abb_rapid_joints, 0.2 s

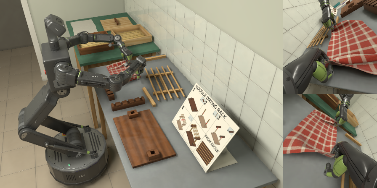R joints 76 22 -74 66 98 -66 -44, 568 -35 34, 0 -1 -100, 15 99 -1, 20, tips 17 23 107, 17 71 108, 6 44 74, -10 40 66, -21 39 60. L joints 70 50 -75 68 122 -59 -60, 565 243 14, 0 -21 -98, -42 89 -19, 0, tips 18 -39 106, 19 -54 108, 7 -45 63, -10 -43 56, -22 -42 51. Torso joints 328. Base. Camera 61 -1750 1166, 24 77 -59, 95 -32 -3
T_ROB_R: MoveAbsJ [75.5,22.0,-73.7,66.1,97.9,-66.3,-44.2], vmax, fine, tool0;
T_ROB_R: g_MoveTo 19.9;
T_ROB_R: Set_thumb [17.2,22.6,106.7];
T_ROB_R: Set_index [17.1,71.4,107.6];
T_ROB_R: Set_middle [6.3,43.5,74.4];
T_ROB_R: Set_ring [-9.8,40.3,66.1];
T_ROB_R: Set_little [-21.5,38.9,59.6];
T_ROB_L: MoveAbsJ [69.8,49.8,-74.7,68.4,121.6,-59.4,-60.4], vmax, fine, tool0;
T_ROB_L: g_MoveTo 0.0;
T_ROB_L: Set_thumb [17.7,-39.2,106.1];
T_ROB_L: Set_index [18.8,-54.3,107.5];
T_ROB_L: Set_middle [6.5,-44.8,62.9];
T_ROB_L: Set_ring [-10.1,-43.5,55.7];
T_ROB_L: Set_little [-21.9,-42.0,50.6];
Set_torso [328.2];
Set_base [0.0,0.0,0.0];

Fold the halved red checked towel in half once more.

T_ROB_R: MoveAbsJ [75.6,21.9,-73.7,66.0,97.8,-66.2,-43.8], vmax, fine, tool0;
T_ROB_R: g_MoveTo 20.1;
T_ROB_R: Set_thumb [17.2,22.4,106.7];
T_ROB_R: Set_index [17.1,71.5,107.6];
T_ROB_R: Set_middle [6.3,43.5,74.5];
T_ROB_R: Set_ring [-9.9,40.4,66.2];
T_ROB_R: Set_little [-20.9,38.9,59.4];
T_ROB_L: Set_thumb [18.8,-47.0,102.0];
T_ROB_L: Set_index [19.9,-47.4,104.0];
T_ROB_L: Set_middle [6.5,-44.6,62.7];
T_ROB_L: Set_ring [-10.2,-43.7,55.6];
T_ROB_L: Set_little [-21.6,-41.9,50.6];
